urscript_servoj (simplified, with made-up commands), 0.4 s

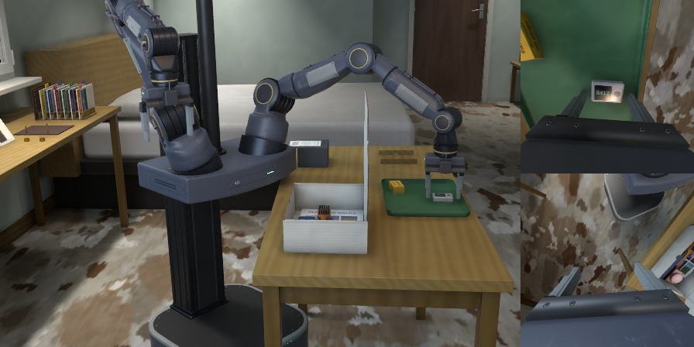R joints 22 -15 1 113 -19 75 0, 269 -371 294, 0 0 -100, 30 96 0, 100. L joints 9 62 -12 55 -10 59 -65, 620 342 26, 0 0 -100, 83 56 0, 75. Torso joints 478. Base. Camera 1513 -1223 643, -70 65 -30, 69 72 -4
right: servoj([0.3753, -0.2660, 0.0136, 1.9783, -0.3365, 1.3111, 0.0059])
right: rq_move(23)
left: servoj([0.1555, 1.0824, -0.2138, 0.9624, -0.1748, 1.0234, -1.1423])
left: rq_move(81)
set_torso([0.478])
set_base([0.000, 0.000, 0.0000])

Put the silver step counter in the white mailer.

left: servoj([0.1548, 1.0882, -0.2159, 0.9725, -0.1797, 1.0013, -1.1408])
left: rq_move(95)
set_base([0.000, 0.000, -0.0003])
